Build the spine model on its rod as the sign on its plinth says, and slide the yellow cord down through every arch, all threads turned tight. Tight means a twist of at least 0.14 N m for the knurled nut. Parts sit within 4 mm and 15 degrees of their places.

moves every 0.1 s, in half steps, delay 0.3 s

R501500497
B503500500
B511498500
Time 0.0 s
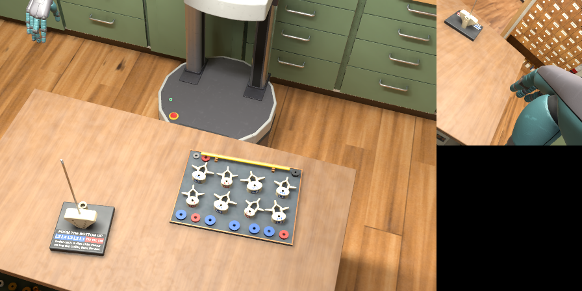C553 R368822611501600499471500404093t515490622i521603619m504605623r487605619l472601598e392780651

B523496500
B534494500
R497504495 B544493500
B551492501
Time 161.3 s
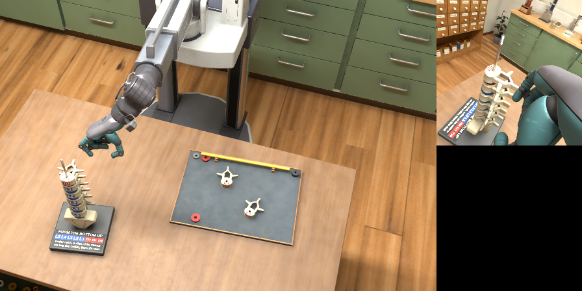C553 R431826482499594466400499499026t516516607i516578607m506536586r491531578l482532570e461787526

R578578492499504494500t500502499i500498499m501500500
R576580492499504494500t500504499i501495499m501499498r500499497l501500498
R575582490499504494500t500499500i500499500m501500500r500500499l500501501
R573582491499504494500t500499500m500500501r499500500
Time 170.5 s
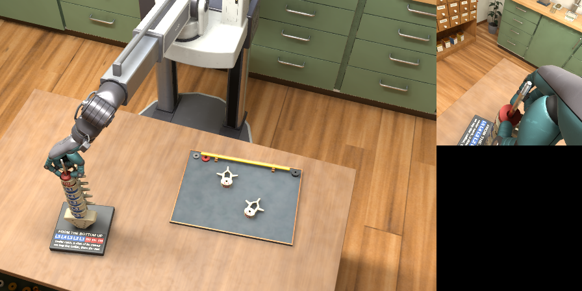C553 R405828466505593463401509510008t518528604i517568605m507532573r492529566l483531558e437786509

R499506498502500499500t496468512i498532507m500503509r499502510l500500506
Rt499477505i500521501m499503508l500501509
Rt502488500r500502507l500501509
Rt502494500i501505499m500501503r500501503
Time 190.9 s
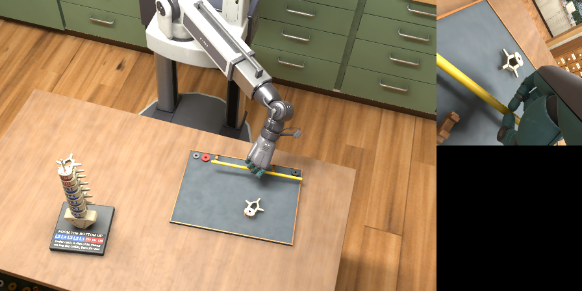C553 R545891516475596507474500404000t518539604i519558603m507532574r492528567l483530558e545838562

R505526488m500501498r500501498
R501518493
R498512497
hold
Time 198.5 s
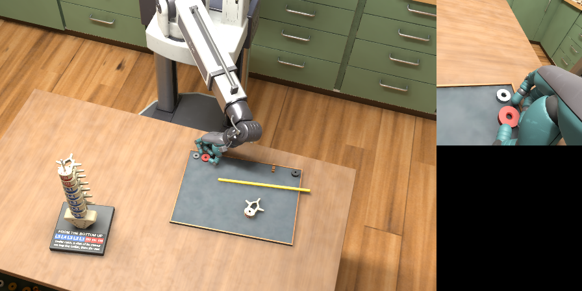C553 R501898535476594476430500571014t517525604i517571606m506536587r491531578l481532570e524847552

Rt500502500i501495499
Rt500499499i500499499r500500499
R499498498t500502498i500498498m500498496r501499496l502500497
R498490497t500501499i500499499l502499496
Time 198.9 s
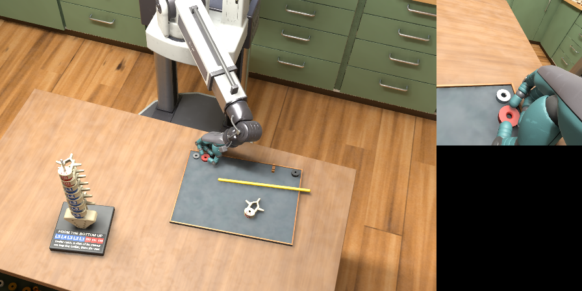C553 R501898535476594476430500571008t517527605i518565605m506536587r491531578l481532570e524847552

R496476498t500503499i500497499m500498496r500499496
R491458496m500498496r500499496l501500497
R486440492m500499496r500499496
R476422482l501500498
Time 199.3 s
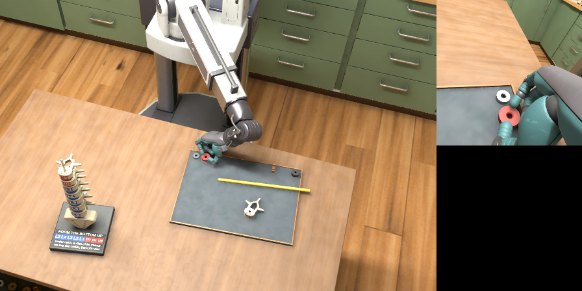C553 R501897535476594476430500571008t518528604i518565605m506535583r492530575l482531567e524846551

R465412474500498500500
R454408468501494502500
R447410463501490502500i501495498m500500498r500500497l501500499
R442416459500488500500m500499497
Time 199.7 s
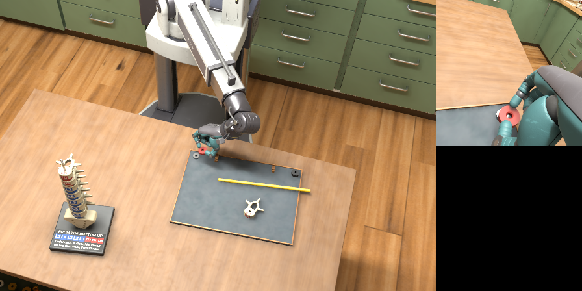C553 R497883532476594476430501571006t518528604i518566605m506534579r492530572l483531564e522836550

R439418457498484501500t499503498i501494497m500499496r500500497l501500498
R437422453499482503500r500500496l501500498
R434424452499482503500m500500497l501500498
R431426452499480503500r499500496l501500498
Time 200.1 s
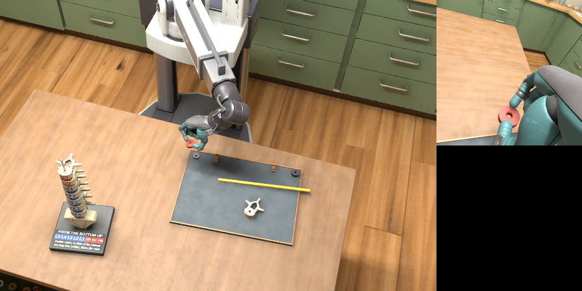C553 R487865525479594475425501566006t518528604i518566605m506533577r492529570l483531563e514821546

R429428451498478501500m500500498
R428430449500478500500
R428432446500478500500
R426434446499478503500
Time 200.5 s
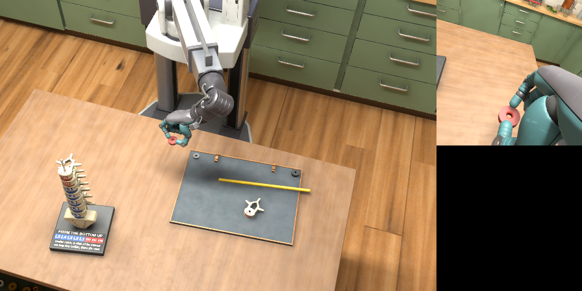C553 R473849515482594472416500555006t518528604i518566605m507533574r492529567l483531560e503808542

R426436446499478503500
R424436447498478501500
R424438447498478501500
R421440446498480501500
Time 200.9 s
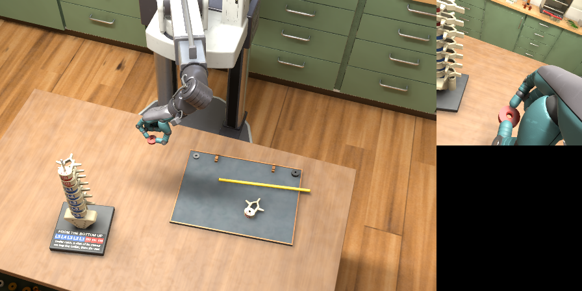C553 R459834505486594470409500541006t518528604i518566605m507533573r492529566l483531559e491795536

R422442443498480501500
R422442443498480501500
R420446444498482501500
R418450441498484501500
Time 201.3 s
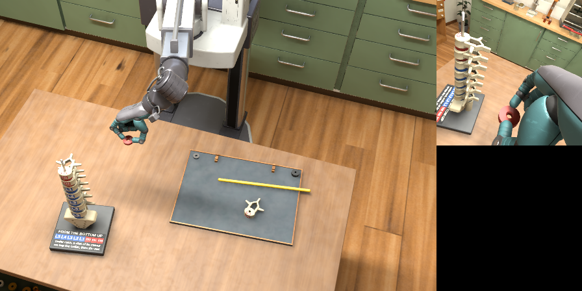C553 R443821494492594468404501527006t518528604i518566605m507533573r492529566l483531559e477784530

R417454439498486501500
R416460437498490501500
R415468440498492501500
R423480445
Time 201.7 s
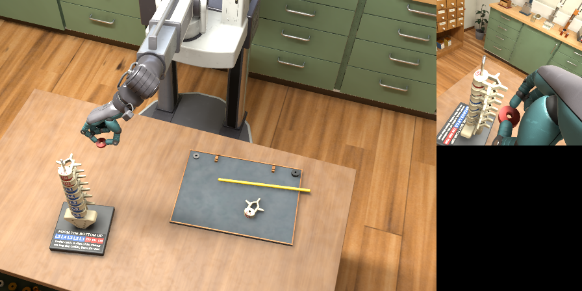C553 R427810482496594467401500514006t518528604i518566605m507533573r492529566l483531559e462774523

R434490452
R452500463
R466502476t499502499r500500498
R481502488t499501499i501495498m500500502r500501500l501500502
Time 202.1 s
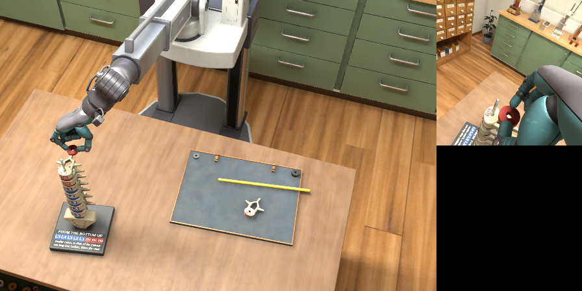C553 R411804471497594466400500510006t518528604i518566605m507533573r492529566l483531559e446767512

Rm500500503r500500501l501500503
Rm500500504r499500502
Rl501501503
R499502498
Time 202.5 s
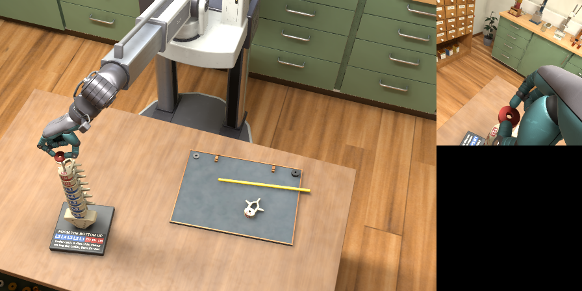C553 R405804466497594466400500510006t517528605i518566605m507533574r492529567l483531560e440767507

R500506500494500506500
R501512502490500510500
R501512502492500509500m500501501r500501500l501500502
R500512500
R499510498
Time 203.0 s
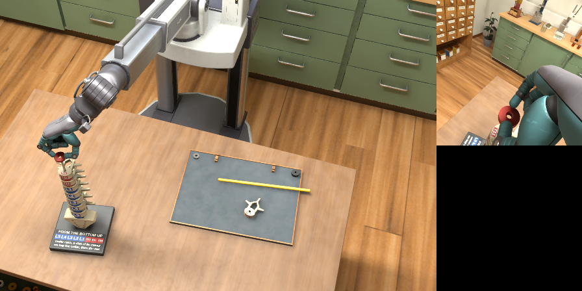C553 R405805466495593464400499510006t517528604i518565605m507533577r492529570l483531562e440768508

R499512498
R497514499
R497516499
R498526501
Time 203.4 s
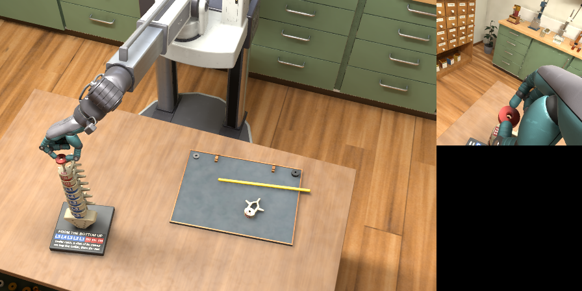C553 R405807466492592461401495510006t517528604i518565605m507534578r492530571l483531563e442772509

R498536501
R498544501
R497542499
R499530498
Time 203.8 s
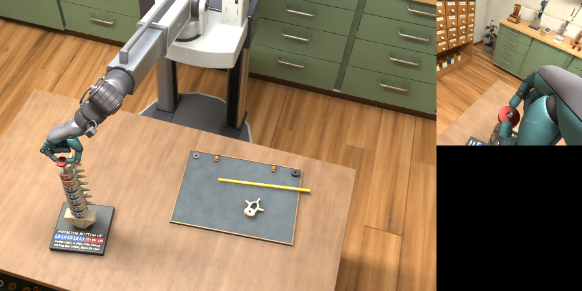C553 R405811466492592461401495510006t517528604i518565605m507534578r492530571l483531563e442776510

R499518498
hold
R498502501
hold
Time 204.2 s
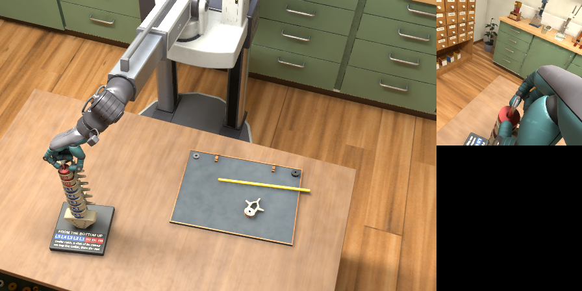C553 R405819466491592461401495510006t517528604i518565605m507534578r492530571l483531563e442783510

hold
hold
hold
Rt500498503i500500504m500500501
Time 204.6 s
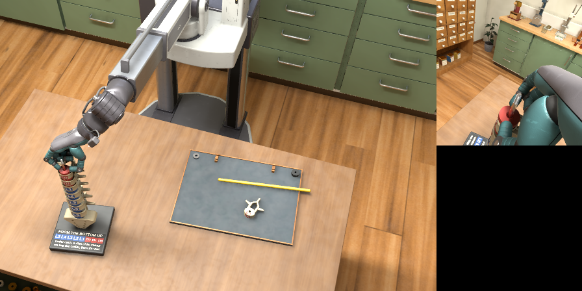C553 R405820466492592461401495510006t517528604i518566605m507534578r492530571l483531563e442783510

Rt502491510i498513513m500501503r499500500
Rt499476516i497529514m500501505r500500502l500501502
Rt497470515i497538510m500502507r500500505l500500504
Rt497474508m500502506r500500505l500500505
Rt501483502r500501504l500500505
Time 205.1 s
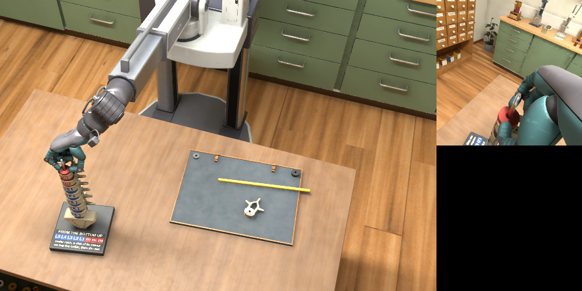C553 R405820466491592461401495510009t517526608i518565609m507534579r492530571l483531563e442783510

Rt502490500r499501503l500501502
Rt500495500l500501502
R498498501t498502500i501499501l500501502
R498488505t498507500i500496502l500501502
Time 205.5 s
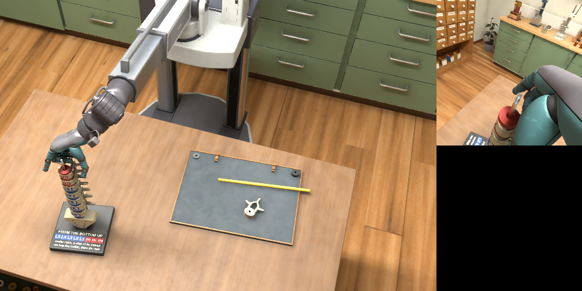C553 R405820466492592461401495510059t516495622i515602619m507536586r492530576l482531568e442783510

R499476514t499511500i500493502
R503472537t500511500i500491503
R511476556t500511500i500489503
R545484555t500511500i500491502
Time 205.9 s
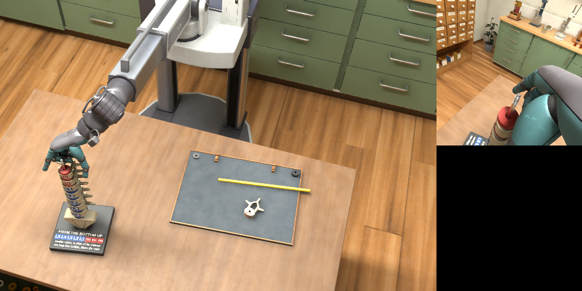C553 R405819467492592461401495510060t516494622i516602619m507536586r491531578l482532570e443783510

R580492540t500510500i500491502
R602504518t500507500i500491501
R609516502502502499500t500506500i500495501
R608528496501504497500i500495500
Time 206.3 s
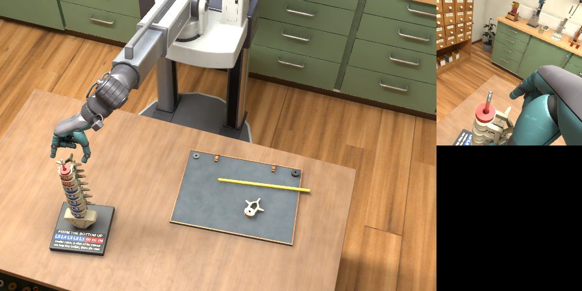C553 R410814476492592461401495510042t515507622i515590622m507536586r491531579l482532570e446779520

R605540498501508497500t500495500
R601546500501510497500t500499500i500492500m500499497r501499496l501500498
R600550498501510497500t499497500i499499500m500500501r500500499l500500501
R598554499499512498500t499503500
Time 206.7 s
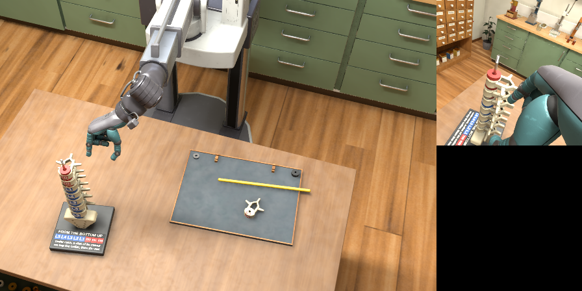C553 R432817478491592461401495511029t515515622i516582623m507536586r491531579l482532570e466781522

R598556502499514498500t500503499i500499500m500501501l500500501
R596556503501514497500t500503500i500501500m500500501l501501501
R596558503501514497500
R593558502501516497500
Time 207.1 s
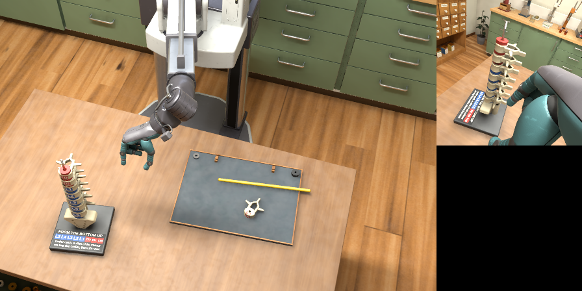C553 R453827478489592461402496519030t515513622i515579623m507536586r491531578l482532570e485790519

R593560502500516496500
R593560502500516496500
R594562504501516497500
R593562502501516497500
